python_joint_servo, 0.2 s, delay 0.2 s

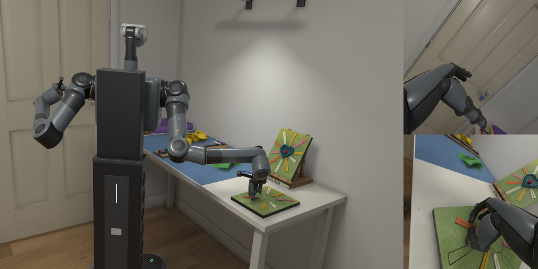R joints -45 6 77 96 80 -86 -78, -77 -600 14, 0 0 -100, 99 -13 0, 1, tips 17 34 107, 25 59 108, 6 45 63, -14 43 57. L joints -51 15 46 141 -95 22 -133, 365 422 380, 91 -40 -12, -41 -90 -11, 96, tips 17 13 122, 29 -106 123, 6 -107 125, -18 -107 121. Torso joints 681. Camera -1472 -352 683, 96 0 -27, 3 -100 8
right.servo_j([-0.786, 0.098, 1.343, 1.672, 1.399, -1.498, -1.353])
right.gripper.move(0.001)
right.move_thumb(0.017, 0.034, 0.107)
right.move_index(0.025, 0.059, 0.108)
right.move_middle(0.006, 0.045, 0.063)
right.move_ring(-0.014, 0.043, 0.057)
left.servo_j([-0.886, 0.270, 0.811, 2.459, -1.653, 0.382, -2.326])
left.gripper.move(0.096)
left.move_thumb(0.017, 0.013, 0.122)
left.move_index(0.029, -0.106, 0.123)
left.move_middle(0.006, -0.107, 0.125)
left.move_ring(-0.018, -0.107, 0.121)
torso.move(0.681)

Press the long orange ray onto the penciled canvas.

right.servo_j([-0.785, 0.098, 1.341, 1.668, 1.397, -1.496, -1.355])
right.gripper.move(0.012)
right.move_thumb(0.018, 0.026, 0.109)
right.move_index(0.026, 0.066, 0.110)
left.servo_j([-0.887, 0.271, 0.812, 2.462, -1.657, 0.383, -2.321])
